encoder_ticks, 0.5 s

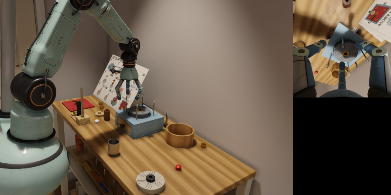R joints -13 17 109 -2 47 11, 435 103 176, 1 0 -100, 100 6 1, 80, tips 0 -53 146, 40 23 146, -39 22 146. Torso joints 283. Base. Camera -203 -941 641, 54 76 -36, 82 -57 5
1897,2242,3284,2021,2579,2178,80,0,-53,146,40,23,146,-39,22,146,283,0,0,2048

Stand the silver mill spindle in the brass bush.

1775,2140,3378,2008,2595,2253,39,0,-32,147,21,12,146,-20,11,146,283,0,0,2048
